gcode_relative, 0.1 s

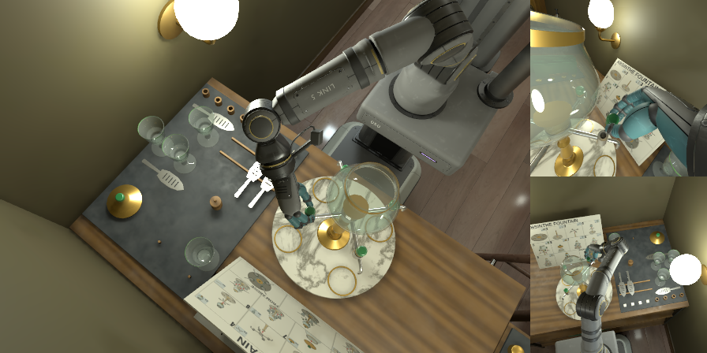R 521 -40 306, -25 44 -86, 87 50 0, 14, tips 14 25 104, 20 52 105, 6 51 105. Base. Camera 728 11 1044, -27 -21 -94, -60 80 0

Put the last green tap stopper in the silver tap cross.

G91 G1 X-0.2 Y0.3 Z-0.5 A0.0 B0.0 C0.0 S0.0
